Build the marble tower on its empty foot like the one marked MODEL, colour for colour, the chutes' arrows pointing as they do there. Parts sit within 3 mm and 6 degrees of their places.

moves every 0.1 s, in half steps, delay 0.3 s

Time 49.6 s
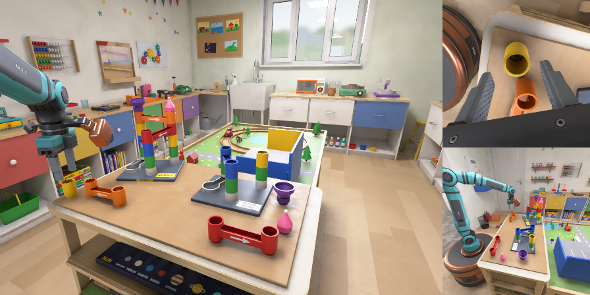C519 R382578413500600500498500600056

R500548500
R500572500
R501580498
R499568497
R499548497
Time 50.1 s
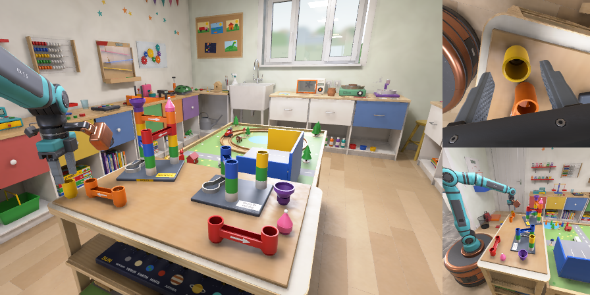C519 R382584413500600500498500600056

R499528497
hold
hold
R499500497501500498460
R499498497500500500460
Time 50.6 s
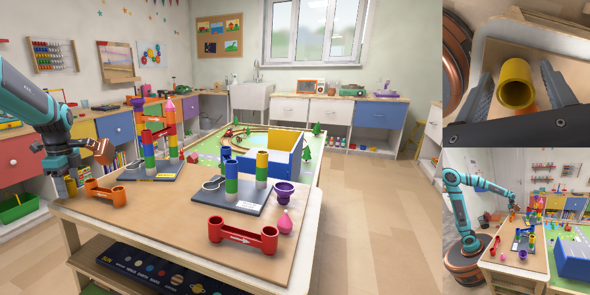C519 R382594413500600500498500600056

R499498497500500500460
R499496497500500500490
R501496498500500500490
R501496498500500500490
hold
R499498497
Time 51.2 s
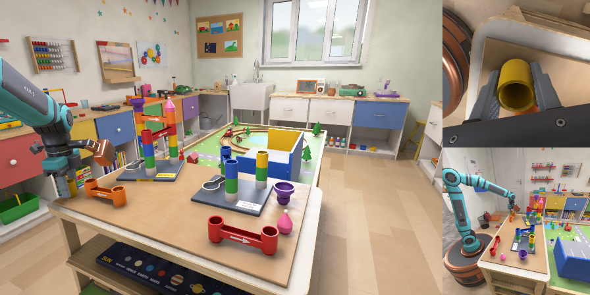C519 R382594413500600500498500600034

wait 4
R501472498500496500500
R504444498500490500500
R518408495501478498500
R535386489501468498500
R563380483500458500500
R590384479500452500500
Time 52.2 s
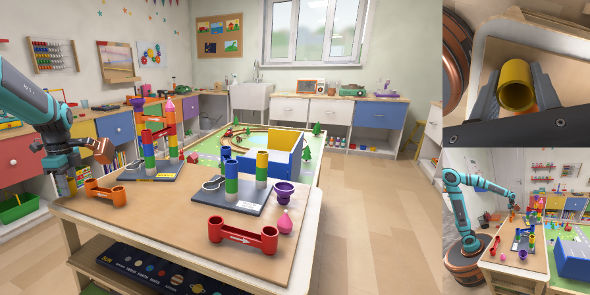C519 R382590413500600500495500600034

R612398477500450500500
R628412478500450500500
R641428481501450498500
R649442487501448498500
R655452493501448498500
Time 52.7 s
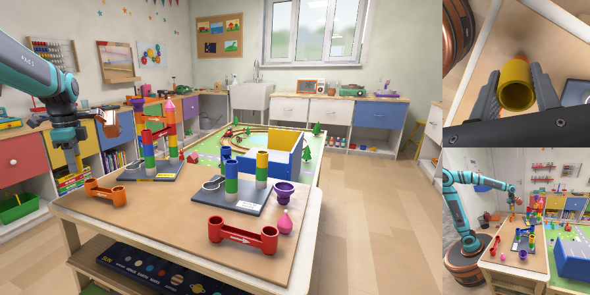C519 R396569410500600500467500594034

R657460496499448497500
R658468502499448497500
R659474508499448497500
R661480513501450498500
R660484517501450498500
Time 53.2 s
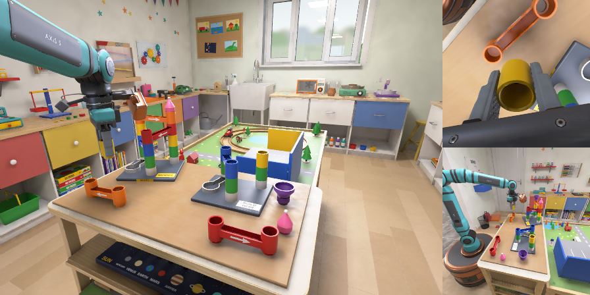C519 R424559409499600500438499578034

R660486525501450498500
R660488529501448498500
R658492535501448498500
R656492539501448498500
R654494545501448498500
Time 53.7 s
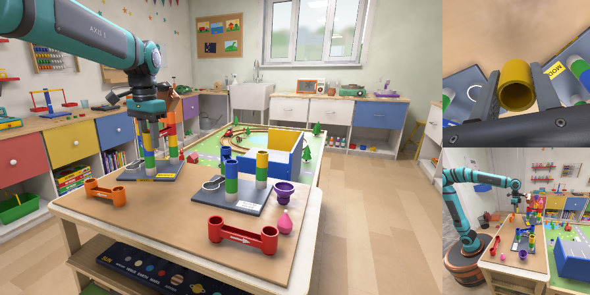C519 R454555412499600500415499553034

R653496551499450497500
R645498553498452499500
R633498555498454499500
R612498548500460500500
R587498542501468498500
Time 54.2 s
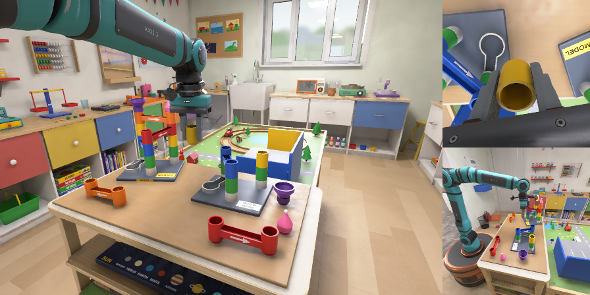C519 R486554422500600500402500518034

R555498526501480498500
hold
hold
hold
hold
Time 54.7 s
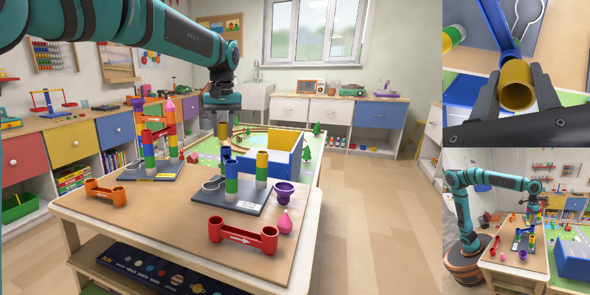C519 R502555430500600500400500499034

R501512498
R501528498
R501536498
R501536498
R501530498
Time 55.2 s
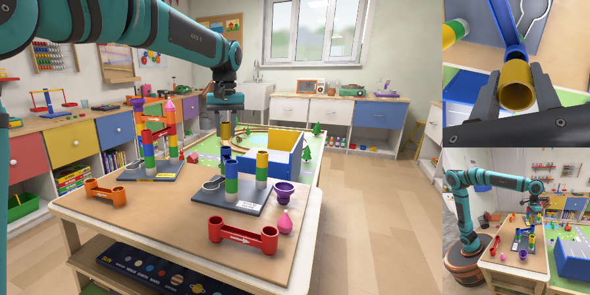C519 R503556430500600500400500498034

R499526497
R499522497
R499516497
R501510498
hold
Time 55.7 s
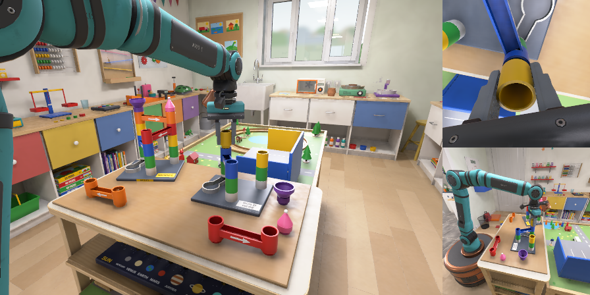C519 R503563430500600500400500498034

hold
R499500497502500501522
hold
hold
hold
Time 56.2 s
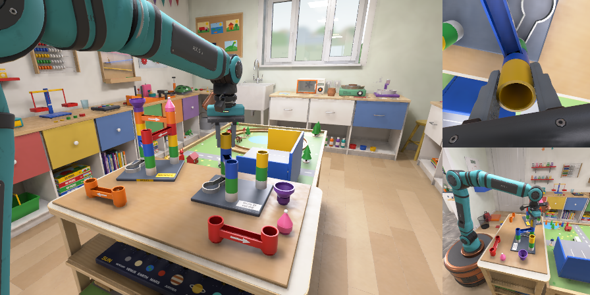C519 R503564430500600500400500498038

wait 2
R501472498
R501450491500498500500
R504438467500486500500
R509444434500470500500
R513466399500454500500
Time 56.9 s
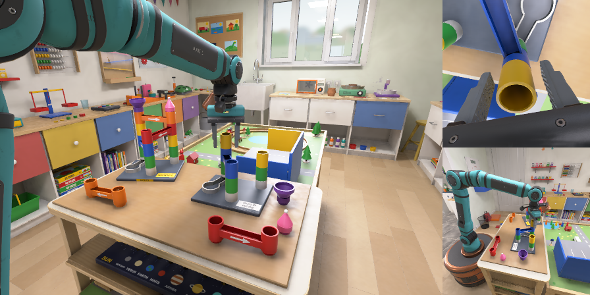C519 R503563430500600501400500498056

R516488375500444500490
R519508360500438500500
R519522355500436500500
R519528353500436500500
R519532353498436499500
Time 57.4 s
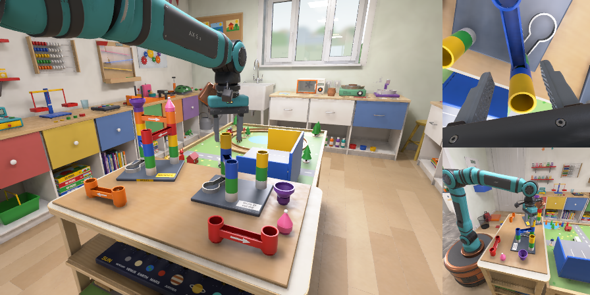C519 R506556413499600501404500471056

R519534353498436499500
R519536353498436499500
R519540355500436500500
R518542357500436500500
R518546364498438499500
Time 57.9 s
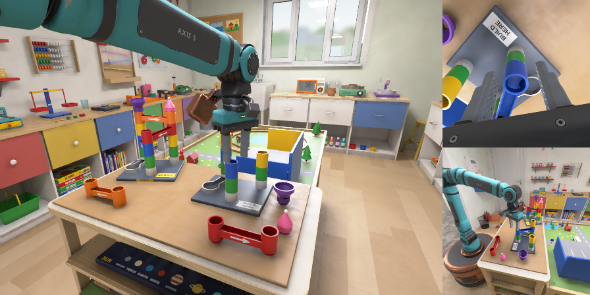C519 R509562388499600501422500437046

R516546375498442499500
R513548399498452499500
R508544424498462499500
R506532454498476499500
R502518475498486499500
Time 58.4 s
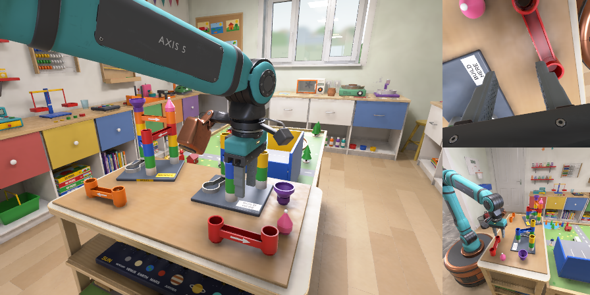C519 R513570363499600501454500411046

hold
hold
R498498499
hold
hold
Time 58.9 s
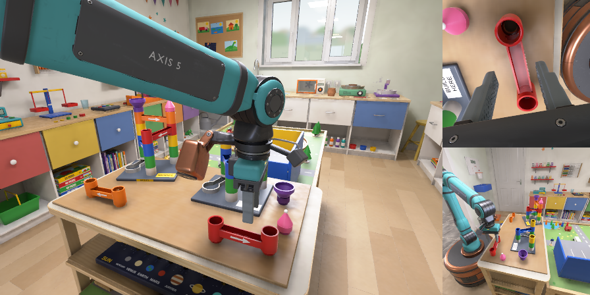C519 R514575355500600500467500406046

hold
hold
R497498501
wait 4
R492522502
R483544504
R477568506
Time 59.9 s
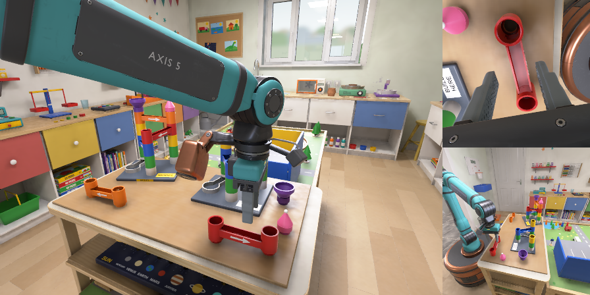C519 R514575355500600500467500406046

R474574507
R480572506
R486562503
R492550502
R496536500
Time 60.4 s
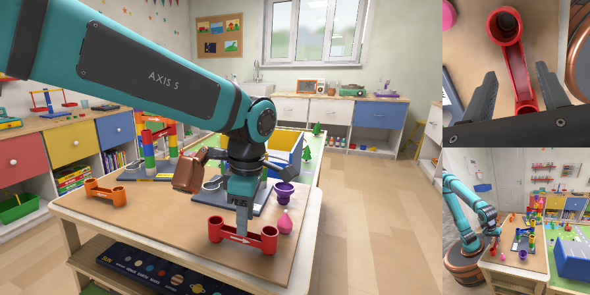C519 R510586356500600500467500406046

hold
R498510499
hold
R498500499500500500460
R498498499500500500460
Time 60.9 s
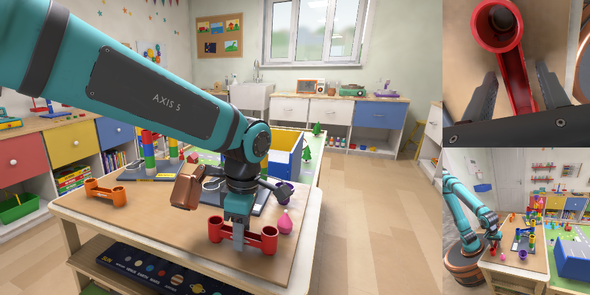C519 R509594357500600500467500406046

R498498499500500500462
hold
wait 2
R498474499500508500500
R500450500500520500500
R501422503500542500500
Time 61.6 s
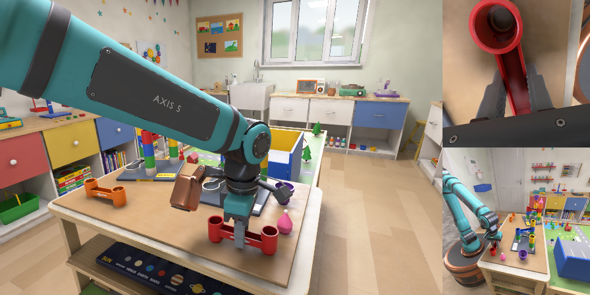C519 R509594357499600500467500406024

R500406507500562500500
R502396516500580500500
R504390527500590500500
R506390539500594500500
R509394553500596500500
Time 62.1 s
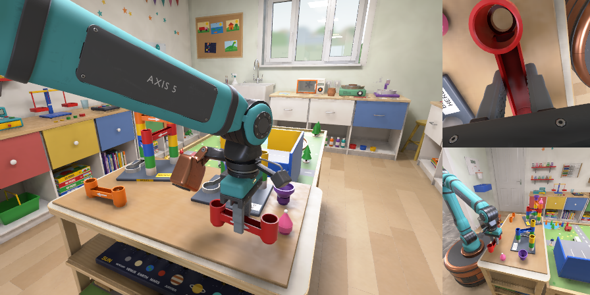C519 R510581358499600500442500418024

R510402569501596498500
R512412581501596498500
R514426592501596498500
R514438600500596500500
R517450606500598500500
